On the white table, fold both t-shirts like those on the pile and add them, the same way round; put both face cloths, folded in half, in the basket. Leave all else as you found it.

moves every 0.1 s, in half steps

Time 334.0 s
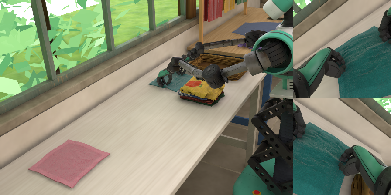C527 R545710758487599492419494559007t516541620i520561623m504566624r488564621l472566610e655652738 L518713721504599514580505441006t516459621i521439624m504435624r488436622l473435609e573660623

Rt500498501 Lr500503500
Rt500502500i500497500m500498500r500498500l500498500 Lt500501500i500501500m500502500l500502500
Rt501508498i500495499m500496500 Lt500495499i500504499m500503500r500502500
Rt501511496i500493498m500495499r500498500l500499500 Lt500492498i500505499
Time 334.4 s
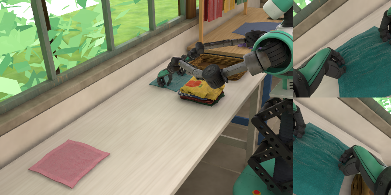C527 R545710758487599492419494559005t517541621i520559624m504564624r488561621l472563610e655652738 L518713721504599514580505441007t516461621i521440624m504437624r488439622l472438609e573660623

Rt501514494i500491497m500494498r500498500l500498500 Lt501485494i500509497m500505498r500502500l500501500
Rt501515494i500490497m501494499r500497500l500497500 Lt501484493i499510497m500506498r500502500l500502500
Rt501515493i500489496 Lt501484493i499511496m500506498r500502500
Rt501516493i500488496m500495499r500498500l500498500 Lr500502500l500502500
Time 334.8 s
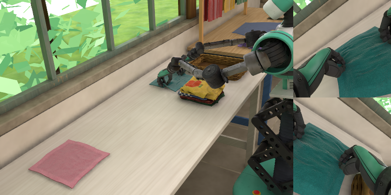C527 R545710758487599492419494559000t517544620i521559624m504560624r488558621l472560609e655652738 L518713721504599514580505441000t516456620i520441624m504440624r488441622l472440609e573660623

Rt501517492m500495498r500498500l500498500 Lt502484493i500512496m501506499r500503500l500502500
Ri499487495 Lt502483492i500513495l500502500
Rt501517492i499486495m500494498r500498500l500498500 Ll500502500
Lt502482492i499514495m500506498r500502499l500502500
Rt501518492 Lm500507497
Ri499486495m501494498r500498500l500499500 Lr500502500
Lt502482491i499515494r500502500l500501500
Rt501519491i498485495m501493498l500499500 Lt502481491m500508497r500502500
Rr500499500l500499500
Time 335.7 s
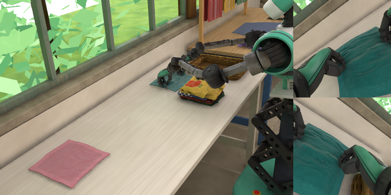C527 R545710758487599492419494559000t517544621i522558625m504558624r488554621l472557610e655652738 L518712721504599514580505441000t517455621i522442625m504442624r487445622l472444609e573660623

R502498500i498484494l500499500 L498498500l500501500
R502494500t502520490m500493497r500498500l500498500 L498494500i498515494r500502500
R502490500i500484494m500492497 L500488500
R502486498t502521490e500488508 L500484500
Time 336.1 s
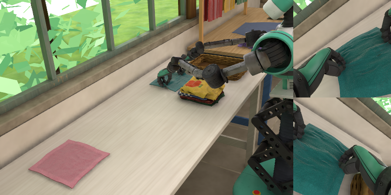C527 R545710758487599492419494559000t516544622i520558625m504558625r488553622l472555610e655652739 L518712721504599514580505441000t516455621i522442625m504442625r487447622l472445609e573660623

R502480498498500498500 L500478498
R502474498i499483493 L502474498498500498500i499515494
R502468500r500499500l500499500 L502470498
R502464500498500498500 L502464498498500498500m501508497l500501500
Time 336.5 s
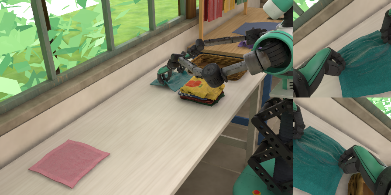C527 R545705757488599491419496559000t518545622i522558626m504556624r488552621l472554610e656649741 L518707720505599513581504441000t517452621i522445624m504442625r487447622l472445609e572658622

R504458500t501521489 L502458496e488480493
R504452498498500498500 L502452496498500498500t502483491e486478493
R504446498 L504446494e488478495
R504444496498500496500 L504444496498500496500e490480499
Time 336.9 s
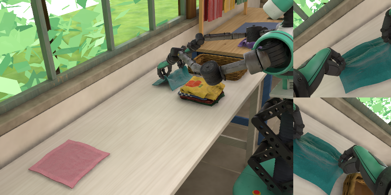C527 R546696757490599490419498559000t518545622i522558626m504556624r488551621l472553610e656646742 L519698720506599512581502441000t517452621i522445624m504443625r487447622l472446609e570654621

R504436498 L504436496498500496500
R506438496498500496500 L504438496
R504438496 L504436496
R504440496 L504440496
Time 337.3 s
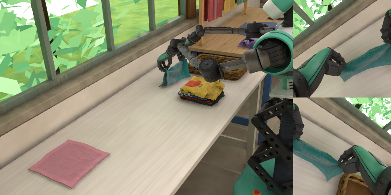C527 R547683756492599489419500559000t518545622i522558626m504556624r488551621l472553610e656640744 L520685719508599512581500441000t517452621i522445624m504443625r487447622l472446609e568650621

R504446496 L504448496498500500500
R504454498 L506454496
R502466498 L504464498
R502476500 L502474498
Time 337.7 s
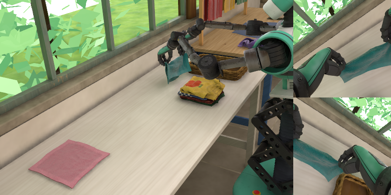C527 R548674756492599489419500559000t518545622i522558626m504556624r488551621l472553610e657637745 L520675718508599511581500441000t517452621i522445624m504443625r487447622l472446609e567646621

R502486498
hold
L500498500
hold
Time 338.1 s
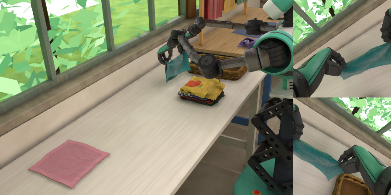C527 R548672756492599489419500559000t518545622i522558626m504556624r488551621l472553610e657636745 L520674718508599511581500441000t517452621i522445624m504443625r487447622l472446609e567646621

hold
hold
hold
hold
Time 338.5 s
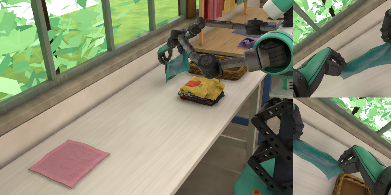C527 R548672756492599489419500559000t518545622i522558626m504556624r488551621l472553610e657636745 L520674719508599511581500441000t517452621i522445624m504443625r487447622l472446609e567646621

hold
hold
hold
hold
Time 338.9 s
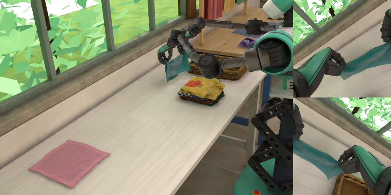C527 R548672756492599489419500559000t518545622i522558626m504556624r488551621l472553610e657636745 L520674719508599511581500441000t517452621i522445624m504443625r487447622l472446609e567646621

hold
hold
hold
hold
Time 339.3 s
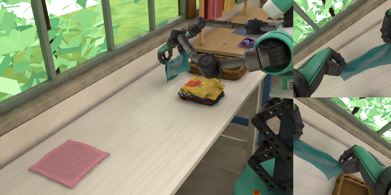C527 R548672756492599489419500559000t518545622i522558626m504556624r488551621l472553610e657636745 L520674719508599511581500441000t517452621i522445624m504443625r487447622l472446609e567646621

hold
hold
hold
hold
